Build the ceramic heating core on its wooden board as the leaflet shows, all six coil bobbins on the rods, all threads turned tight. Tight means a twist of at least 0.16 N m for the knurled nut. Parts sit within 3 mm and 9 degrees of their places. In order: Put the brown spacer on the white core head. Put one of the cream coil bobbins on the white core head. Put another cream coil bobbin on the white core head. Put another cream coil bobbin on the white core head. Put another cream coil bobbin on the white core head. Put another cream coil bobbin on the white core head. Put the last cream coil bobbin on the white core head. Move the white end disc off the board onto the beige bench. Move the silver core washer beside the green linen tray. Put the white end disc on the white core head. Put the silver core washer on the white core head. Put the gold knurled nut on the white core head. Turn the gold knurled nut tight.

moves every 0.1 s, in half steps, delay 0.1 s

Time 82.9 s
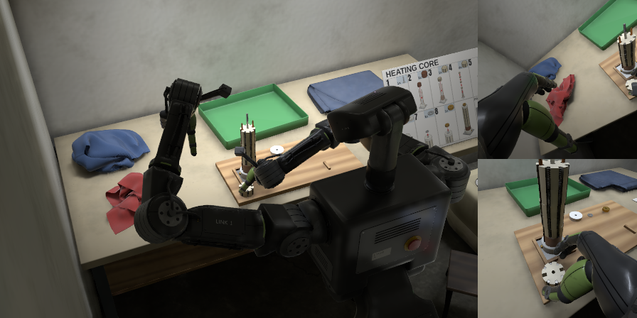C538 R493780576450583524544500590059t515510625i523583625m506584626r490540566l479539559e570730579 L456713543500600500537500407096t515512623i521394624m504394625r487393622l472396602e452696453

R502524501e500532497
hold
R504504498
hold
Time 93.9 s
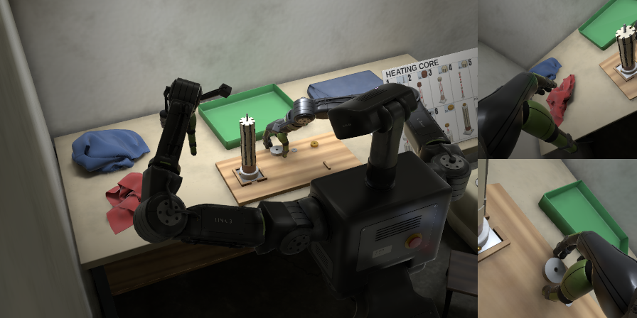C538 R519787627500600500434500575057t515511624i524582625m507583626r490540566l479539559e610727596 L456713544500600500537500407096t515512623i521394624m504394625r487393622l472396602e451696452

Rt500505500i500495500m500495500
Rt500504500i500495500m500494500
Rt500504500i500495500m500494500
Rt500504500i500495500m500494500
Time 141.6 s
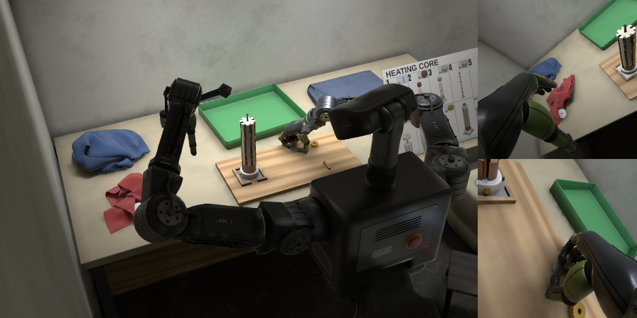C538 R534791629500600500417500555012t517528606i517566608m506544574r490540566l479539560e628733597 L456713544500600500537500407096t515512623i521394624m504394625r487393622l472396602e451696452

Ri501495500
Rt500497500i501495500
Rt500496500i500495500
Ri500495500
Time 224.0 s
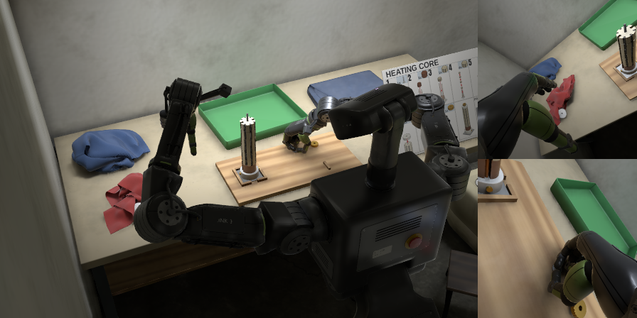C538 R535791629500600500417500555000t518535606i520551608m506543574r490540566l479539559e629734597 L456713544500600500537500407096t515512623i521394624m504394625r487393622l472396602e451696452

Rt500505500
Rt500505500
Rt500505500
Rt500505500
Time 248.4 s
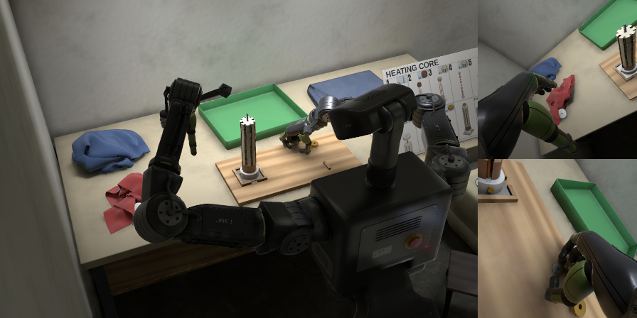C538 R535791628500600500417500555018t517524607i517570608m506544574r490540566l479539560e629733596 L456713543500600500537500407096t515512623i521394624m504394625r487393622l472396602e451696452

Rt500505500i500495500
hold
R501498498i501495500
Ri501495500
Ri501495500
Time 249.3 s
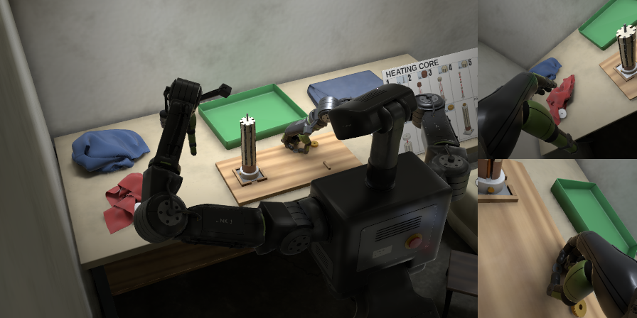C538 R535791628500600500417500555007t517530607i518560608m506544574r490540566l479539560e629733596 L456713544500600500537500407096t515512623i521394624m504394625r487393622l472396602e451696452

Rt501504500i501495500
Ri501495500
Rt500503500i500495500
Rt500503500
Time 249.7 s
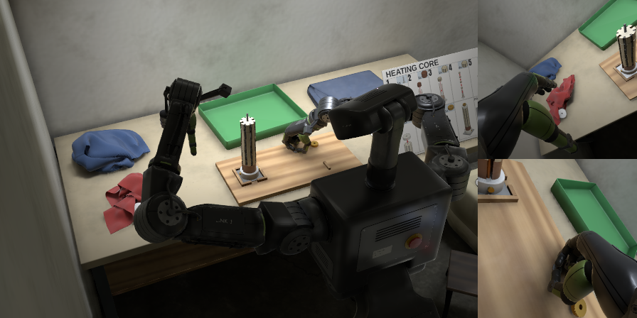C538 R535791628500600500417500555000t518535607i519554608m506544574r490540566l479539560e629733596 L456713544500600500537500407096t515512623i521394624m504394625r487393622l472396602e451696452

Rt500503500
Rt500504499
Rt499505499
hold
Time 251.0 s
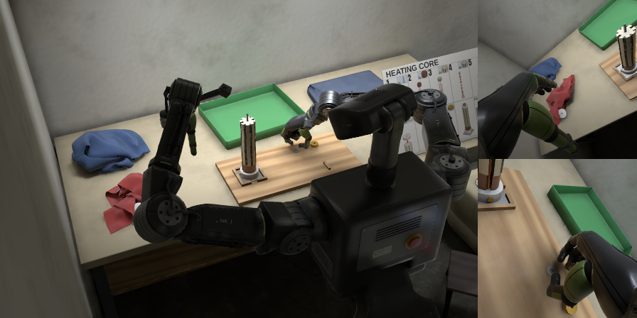C538 R535783628500600500417500555015t517526606i517568608m506544574r490540566l479539559e629729596 L456713543500600500537500407096t515512623i521394624m504394625r487393622l472396602e451696452

R503480500
hold
hold
hold
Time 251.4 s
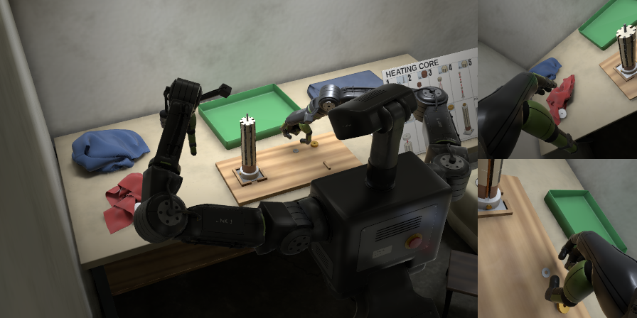C538 R535780629500600500417500555018t517524606i517570608m506544574r490540566l479539560e630728596 L456713544500600500537500407096t515512623i521394624m504394625r487393622l472396602e451696452

R502514497
R502532497
R504542498
R503538500
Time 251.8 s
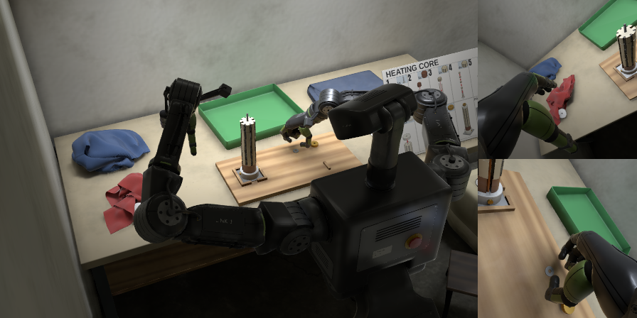C538 R535786628500600500417500555018t517524606i517570608m506544574r490540566l479539560e629731596 L456713544500600500537500407096t515512623i521394624m504394625r487393622l472396602e451696452

R503528500
R501518498
hold
hold
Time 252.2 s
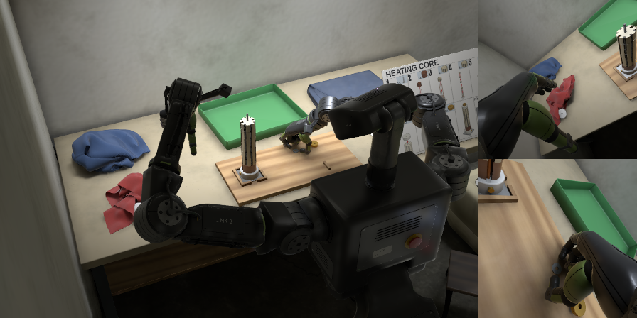C538 R535791628500600500417500555018t517524606i517570608m506544574r490540566l479539560e629733596 L456713544500600500537500407096t515512623i521394624m504394625r487393622l472396602e451696452

R503498500
hold
Rt500505500i500495500
hold
Ri501495500
Ri501495500
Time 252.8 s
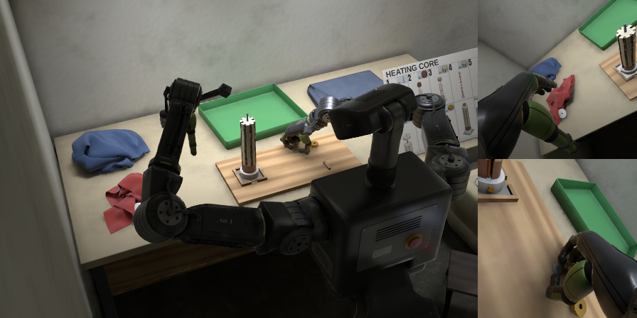C538 R535791628500600500417500555011t517528606i517566608m506544574r490540566l479539560e629733596 L456713544500600500537500407096t515512623i521394624m504394625r487393622l472396602e451696452

Ri501495500
Rt500501500i500495500
Rt500503500i500495500
Rt500504500i500495500
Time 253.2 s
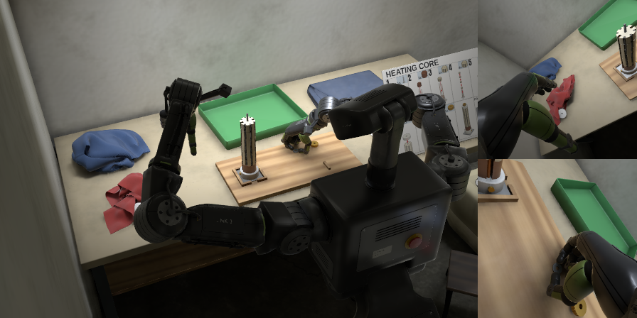C538 R535791628500600500417500555008t517530607i518561608m506544574r490540566l479539560e629733596 L456713544500600500537500407096t515512623i521394624m504394625r487393622l472396602e451696452

Rt501504500i501495500
Rt501504500i501495500
Ri501495500
Rt500503500i500495500
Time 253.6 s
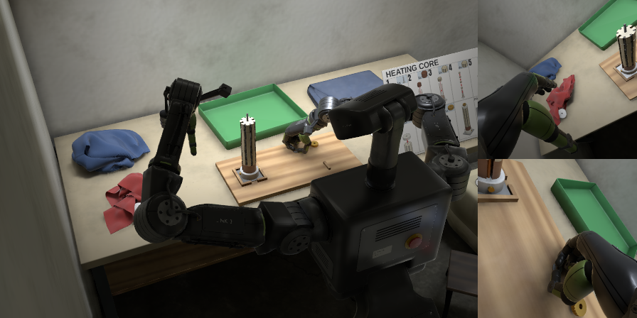C538 R535791628500600500417500555000t518535607i519554608m506544574r490540566l479539560e629733596 L456713544500600500537500407096t515512623i521394624m504394625r487393622l472396602e451696452

Rt500503500
Rt500503500
Rt500504499i500499499
Rt500505499
hold
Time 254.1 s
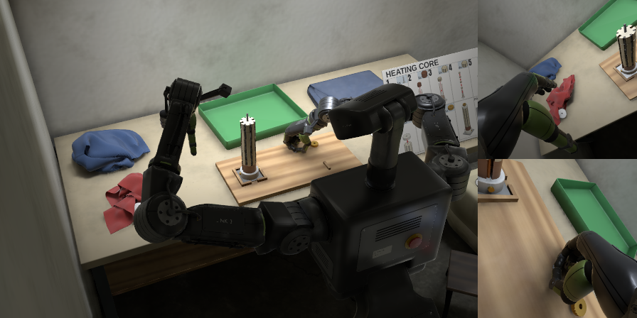C538 R535791628500600500417500555000t518538607i519551608m506544574r490540566l479539560e629733596 L456713544500600500537500407096t515512623i521394624m504394625r487393622l472396602e451696452

Rt500500499
Rt500501499i501497498m500500498r500500498l500500498
R503496500
R503486500t500498500i500502500
R503472500t499491501i498512501m500500501r499500500l500500501
R502464497t499486501i498516500r500500502e502478501
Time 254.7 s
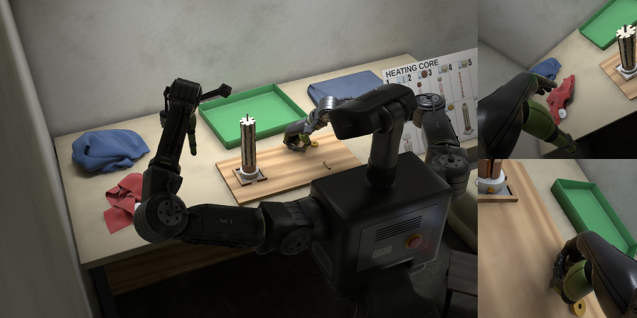C538 R535790628500600500417500555000t517538606i519552608m506544572r490540564l479539558e629732596 L456713544500600500537500407096t515512623i521394624m504394625r487393622l472396602e451696452

R502460497t500489500i498516500e497474500
R503462500t500492500m500500501r500500501
R503470500
R503480500
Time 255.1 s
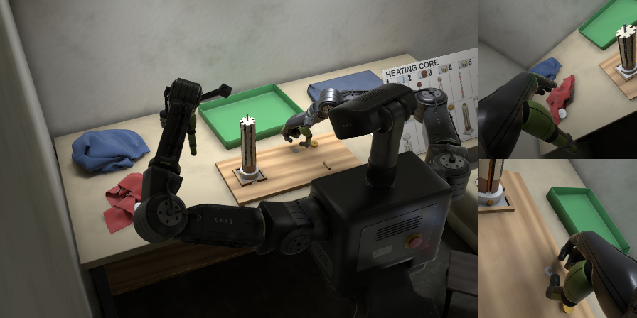C538 R535782628500600500417500555016t517525607i517569608m506544574r490540566l478539559e630728596 L456713543500600500537500407096t515512623i521394624m504394625r487393622l472396602e451696452

hold
hold
hold
R501514498
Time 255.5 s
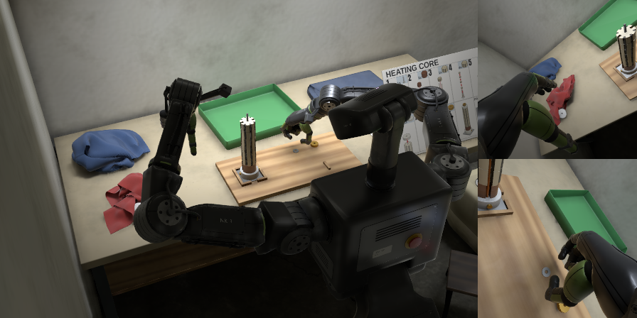C538 R535780628500600500417500555018t517524607i517570608m506544574r490540566l478539559e630728596 L456713544500600500537500407096t515512623i521394624m504394625r487393622l472396602e451696452

R501532498
R501540498
R501536498
R501528498
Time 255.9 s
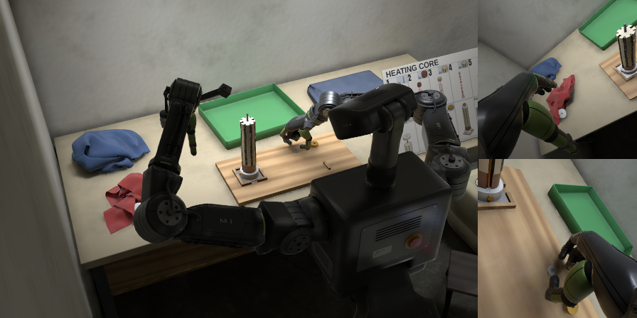C538 R535788628500600500417500555018t517524607i517570608m506544574r490540566l478539559e629732596 L456713544500600500537500407096t515512623i521394624m504394625r487393622l472396602e451696452

R501518498
R503508500
hold
hold
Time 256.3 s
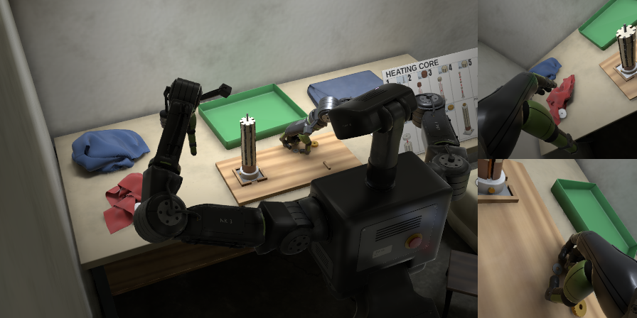C538 R535791628500600500417500555018t517524607i517570608m506544574r490540566l478539559e629733596 L456713543500600500537500407096t515512623i521394624m504394625r487393622l472396602e451696452

hold
Rt500505500i500495500
hold
Ri500495500
Ri501495500
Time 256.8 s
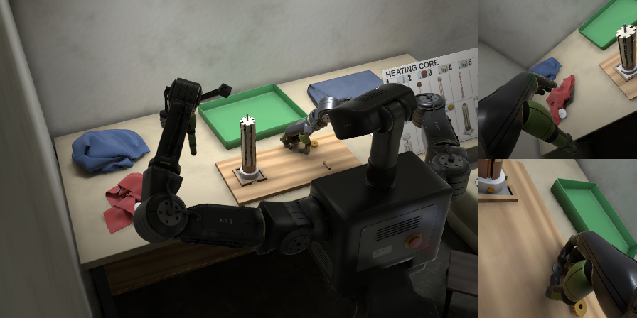C538 R535791628500600500417500555012t517528607i517566608m506544574r490540566l478539559e629733596 L456713544500600500537500407096t515512623i521394624m504394625r487393622l472396602e451696452

Ri501495500
Rt500497500i501495500
Ri500495500
Ri500495500
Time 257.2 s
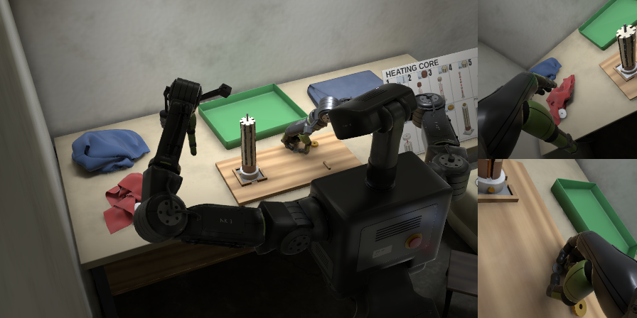C538 R535791628500600500417500555009t517528607i518560608m506544574r490540566l478539559e629733596 L456713544500600500537500407096t515512623i521394624m504394625r487393622l472396602e451696452

Ri500495500
Ri501494500
Ri501495499
Rt500502499i500498499
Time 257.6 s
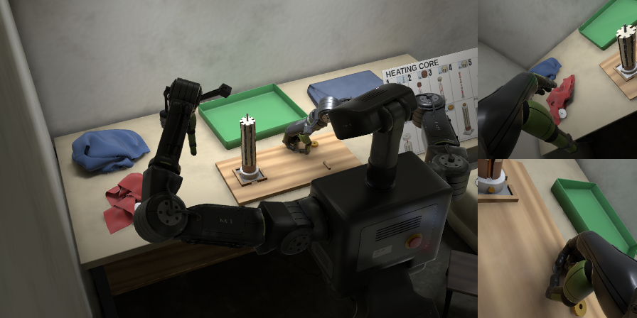C538 R535791628500600500417500555007t517526607i519553608m506544574r490540566l478539559e629733596 L456713544500600500537500407096t515512623i521394624m504394625r487393622l472396602e451696452

Rt501506498i501497498m500500497r500500498l501500498
Rt500505500i500498500m499500500r500499500l501500500
Rt500505500r500500501
Rt500504501m500500502r500500501l500500501
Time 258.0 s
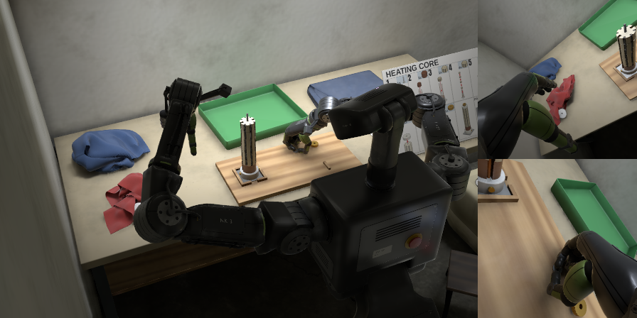C538 R535791628500600500417500555001t517532606i519551608m506543573r490540566l479539559e629733596 L456713544500600500537500407096t515512623i521394624m504394625r487393622l472396602e451696452

Rt500505500
Rt500505500
Rt500505500
Rt500505500
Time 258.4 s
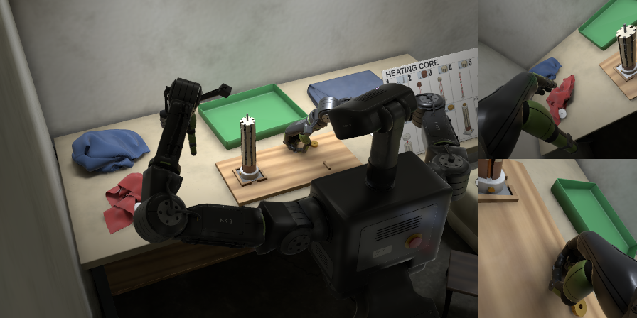C538 R535791628500600500417500555000t517537607i519551608m506543574r490540566l479539559e629733596 L456713544500600500537500407096t515512623i521394624m504394625r487393622l472396602e451696452

Rt500505500
Rt500505500
Rt501502498i501497498m500500499r500500499
R501490498t500500498i500499498
R501478498t500493499i499506499
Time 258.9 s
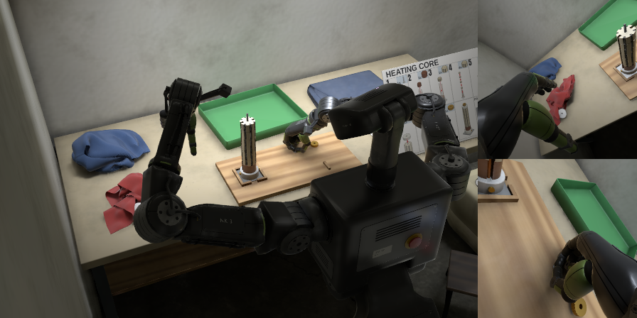C538 R535791628500600500417500555000t517540607i519552608m506544574r490540566l479539559e629733596 L456713544500600500537500407096t515512623i521394624m504394625r487393622l472396602e451696452

R503468500t500487500i498516500m500500501r500500501
R503462500t500486501i498517500m500500501r500500501
R503460500e500476500
R502464497t499494500i499506500
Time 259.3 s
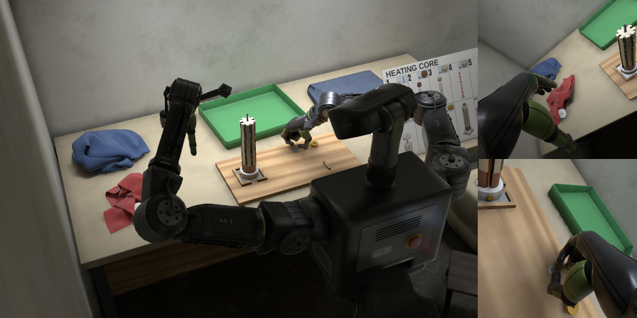C538 R535785628500600500417500555010t517529606i518565608m506543574r490540566l479539559e629731596 L456713544500600500537500407096t515512623i521394624m504394625r487393622l472396602e451696452

R503474500
R503488500
hold
hold
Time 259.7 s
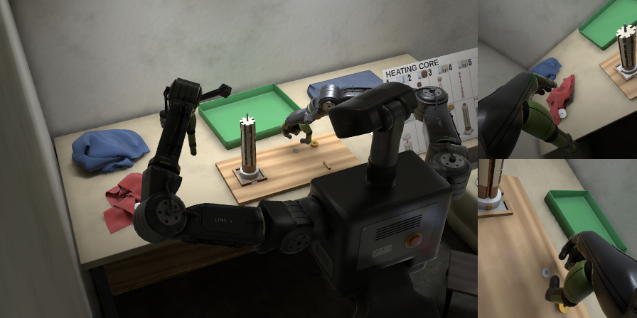C538 R535780628500600500417500555019t516524606i517570607m506544574r490540566l479539559e630727596 L456713544500600500537500407096t515512623i521394624m504394625r487393622l472396602e451695452

R501516498
R501532498
R503540500
R503536500
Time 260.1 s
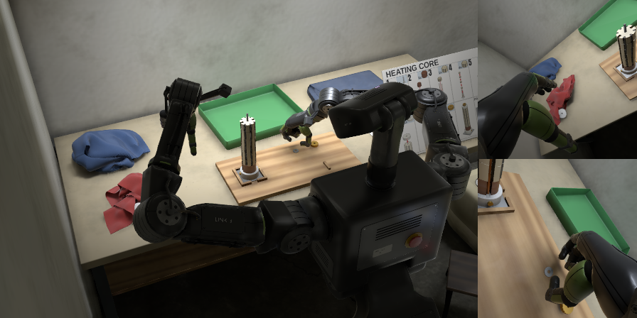C538 R535785628500600500417500555019t516523606i517570607m506544574r490540566l479539559e629731596 L456713544500600500537500407096t515512623i521394624m504394625r487393622l472396602e451695452

R501530498
R501518498
hold
R503500500
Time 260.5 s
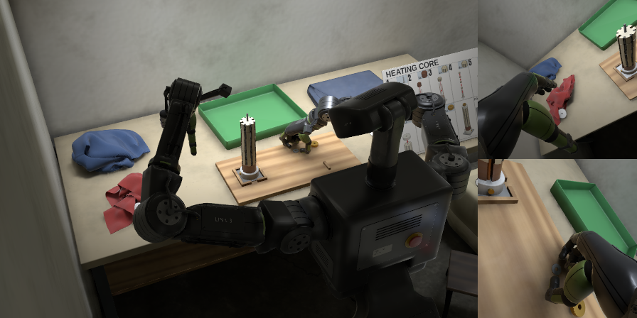C538 R535791628500600500417500555019t516523606i517570607m506544574r490540566l479539559e629733596 L456713544500600500537500407096t515512623i521394624m504394625r487393622l472396602e451695452

hold
hold
Rt501505500i501495500
hold
hold
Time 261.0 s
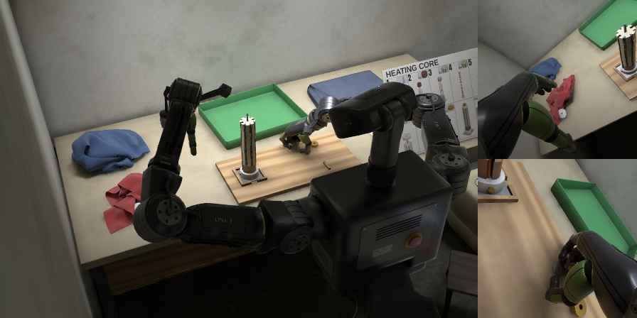C538 R535791628500600500417500555016t517525607i517568608m506544574r490540566l479539559e629733596 L456713544500600500537500407096t515512623i521394624m504394625r487393622l472396602e451695452

Ri500495500
Rt500501500i500495500
Rt500501500
Rt500503500i500495500
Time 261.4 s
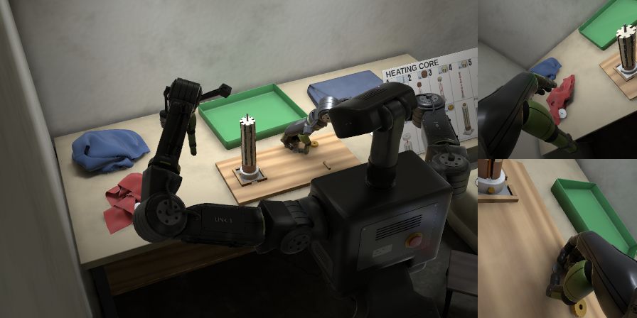C538 R535791628500600500417500555009t517529607i518562608m506544574r490540566l479539559e629733596 L456713544500600500537500407096t515512623i521394624m504394625r487393622l472396602e451695452

Rt500504500i500495500
Rt500504500
Rt500504500i500495500
Rt500503500i500495500
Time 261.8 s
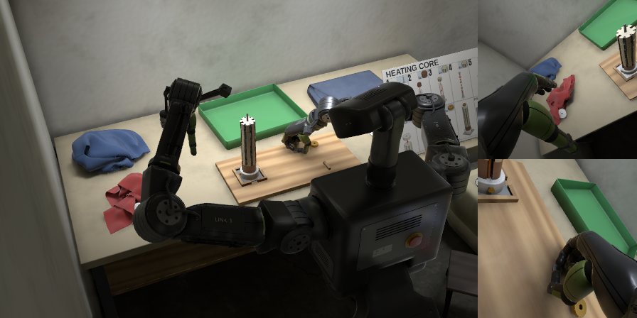C538 R535791628500600500417500555002t517533607i518557608m507544574r490540566l479539559e629733596 L456713544500600500537500407096t515512623i521394624m504394625r487393622l472396602e451695452

Rt500503500i501495500
Rt500503500i500496500
Rt500500499i500498499m500500499r500500499
Rt501503498i501496498m500500497r500500497l500500498
Rt500504500i500499500m499500500r500501500l500500501
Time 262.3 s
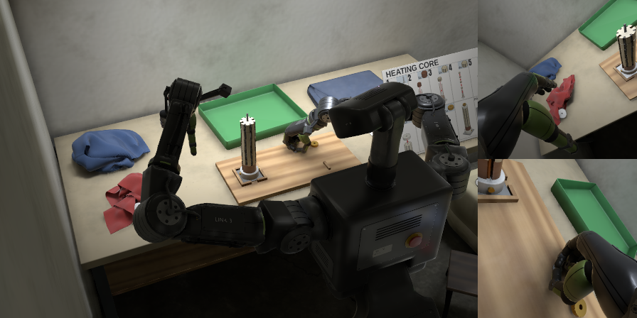C538 R535791628500600500417500555000t517536607i519552608m507543574r490540566l479539559e629733596 L456713544500600500537500407096t515512623i521394624m504394625r487393622l472396602e451695452

Rm500500501r500500501l500500501
Rt500504501m500500502
Rt500502500
R503496500t500501499i500498499
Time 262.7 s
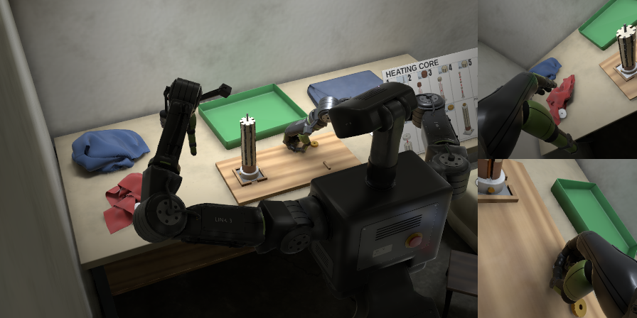C538 R535791628500600500417500555000t517540607i519552609m506543574r490540566l478539560e629733596 L456713544500600500537500407096t515512623i521394624m504394625r487393622l472396602e451695452

R503486500t500496500i500503499
R503472500t500490499i499511499
R502464497t499487500i498516499
R502462497t500489499i498515500e500476500 Le502500501
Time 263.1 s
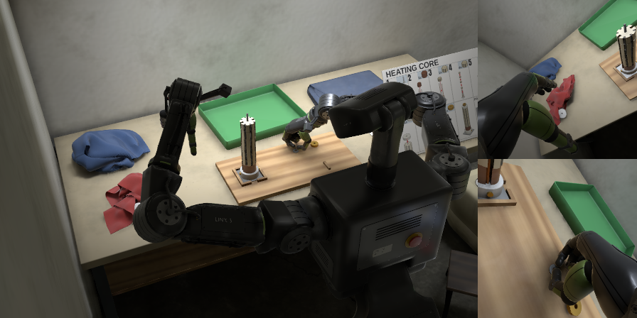C538 R535787628500600500417500555006t517532606i518561607m506543574r490540566l478539560e629731596 L456713544500600500537500407096t515512623i521394624m504394625r487393622l472396602e451695452

R503464500t500492500
R503468500t500496500
R501478498
hold
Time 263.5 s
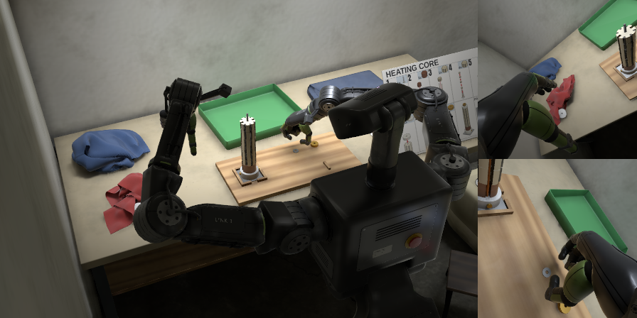C538 R535780628500600500417500555018t517524606i517570608m506543574r490540566l478539560e630728596 L456713543500600500537500407096t515512623i521394624m504394625r487393622l472396602e451695452

hold
hold
R503516500
R504532501
R504540501
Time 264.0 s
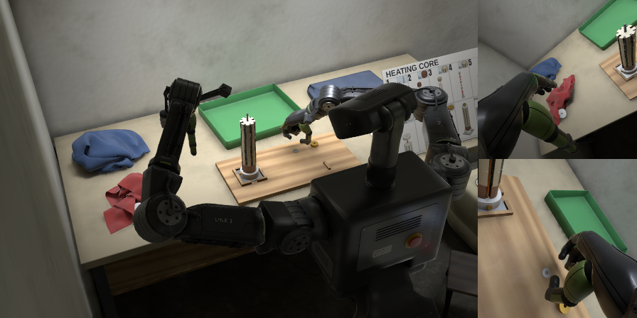C538 R535782628500600500417500555018t517524606i517570608m506543574r490540566l478539560e629728596 L456713543500600500537500407096t515512623i521394624m504394625r487393622l472396602e451695452

R503538500
R502530497
R503518500
R503508500
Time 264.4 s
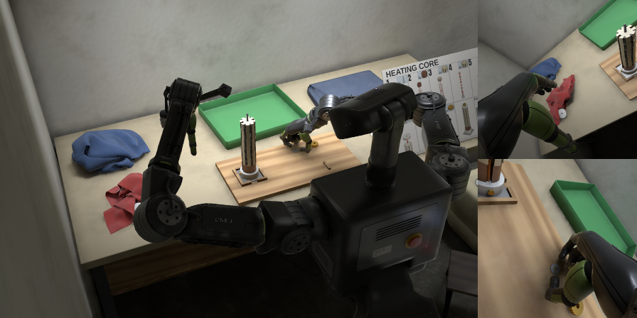C538 R535790628500600500417500555018t517524606i517570608m506543574r490540566l478539560e629733596 L456713544500600500537500407096t515512623i521394624m504394625r487393622l472396602e451695452

hold
hold
hold
Rt501505500i501495500
hold
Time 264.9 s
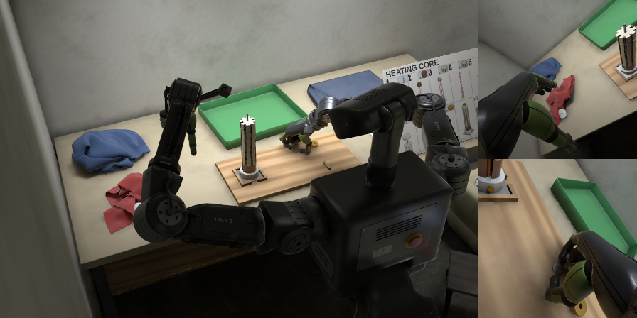C538 R535791628500600500417500555017t517524606i517569608m506543574r490540566l478539560e629733596 L456713544500600500537500407096t515512623i521394624m504394625r487393622l472396602e451695452

hold
Rt500502500i500495500
Ri500495500
Rt499497500i500495500
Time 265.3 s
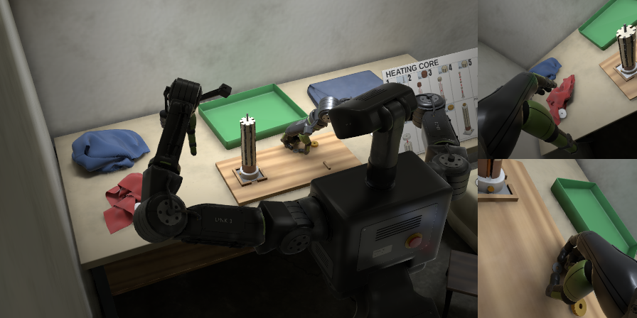C538 R535791628500600500417500555010t518529606i518564608m506543574r490540566l478539560e629733596 L456713544500600500537500407096t515512623i521394624m504394625r487393622l472396602e451695452

Ri501495500
Ri501495500
Rt500498500i501495500
Ri500495500
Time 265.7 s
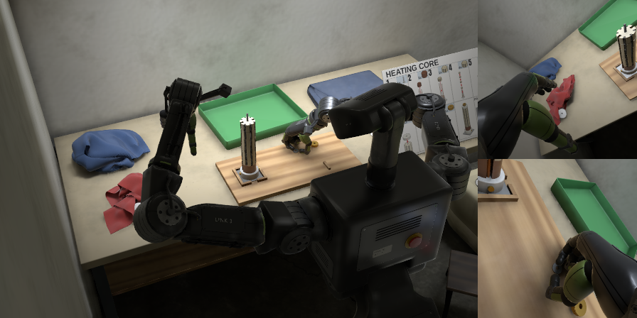C538 R535791628500600500417500555009t517526606i519557608m506543574r490540566l478539560e629733596 L456713544500600500537500407096t515512623i521394624m504394625r487393622l472396602e451695452

Ri500495500
Rt500501500i500499500
Rt500504499i500498498m500500499r500500499l501500499
Rt500504500i500498500m499500500r500500499l501500500
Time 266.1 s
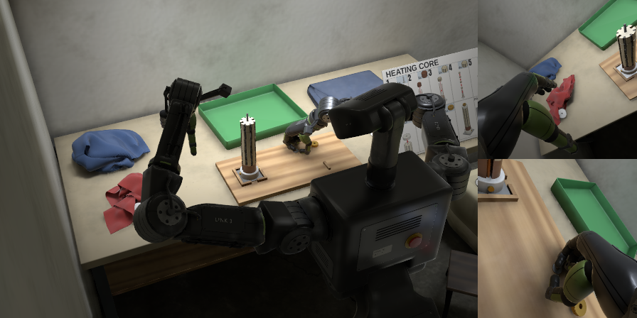C538 R535791628500600500417500555007t517527606i519553608m506543574r490540566l479539560e629733596 L456713544500600500537500407096t515512623i521394624m504394625r487393622l472396602e451695452

Rt500505500r500501500
Rt500504501m500500501r500500501
Rt500505500
Rt500505500
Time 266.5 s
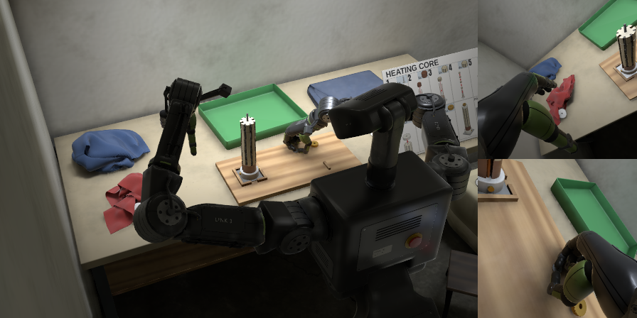C538 R535791628500600500417500555000t517532607i519552608m506543574r490540566l479539560e629733596 L456713544500600500537500407096t515512623i521394624m504394625r487393622l472396602e451695452

Rt500505500
Rt500505500
Rt500505500
Rt500505500
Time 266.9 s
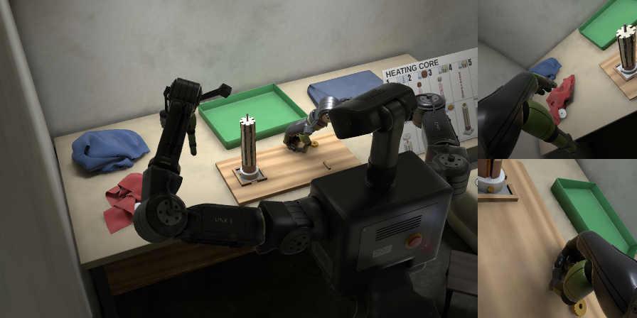C538 R535791628500600500417500555000t517538607i519552608m506543574r490540567l479539560e629733596 L456713544500600500537500407096t515512623i521394624m504394625r487393622l472396602e451695452

Rt500505500
Rt501501498i501497498m500500499r500500499l500500499
Rt501502498m500500497r500500497l500500498
R503492500t501500498i501498498m500500498r500500498
R503480500t500495501i499507500l500500499
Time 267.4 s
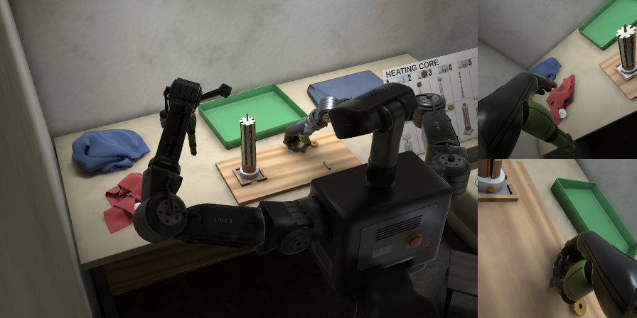C538 R535791628500600500417500555000t518540606i520551607m506543572r490540564l479539558e629733596 L456713544500600500537500407096t515512623i521394624m504394625r487393622l472396602e451695452

R501466498t500488501i498516500m500500502r500500501l500500501
R502462497t499487500i498517500r500500502
R501462498t500489500i498513500e500476500 Le502500501
R503464500t500493501
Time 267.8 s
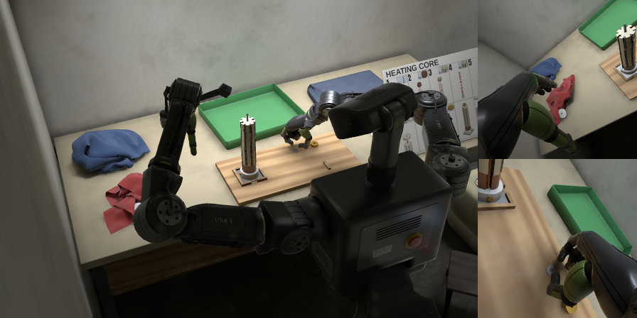C538 R535785628500600500417500555012t517528607i518567607m506543574r490540566l479539559e630731596 L456713543500600500537500407096t515512623i521394624m504394625r487393622l472396602e451695452

R503472500t500497500
hold
hold
hold
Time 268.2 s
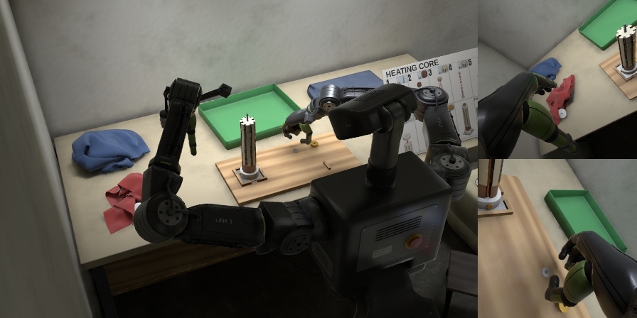C538 R535780628500600500417500555018t517524607i517570607m506543574r490540566l479539559e630728596 L456713544500600500537500407096t515512623i521394624m504394625r487393622l472396602e451696452

R501516498
R501532498
R503540500
R503538500
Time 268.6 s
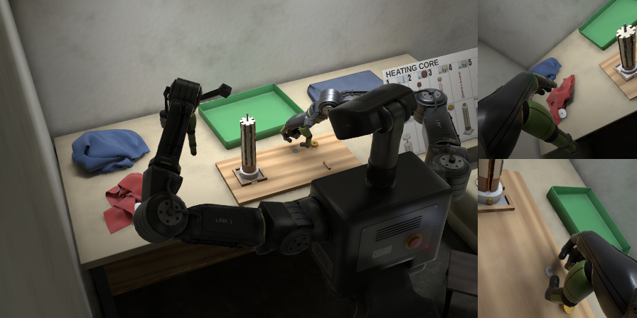C538 R535785628500600500417500555018t517524607i517570608m506543574r490540566l479539559e630729596 L456713544500600500537500407096t515512623i521394624m504394625r487393622l472396602e451696452

R501528498
R502518497
R504508498
hold
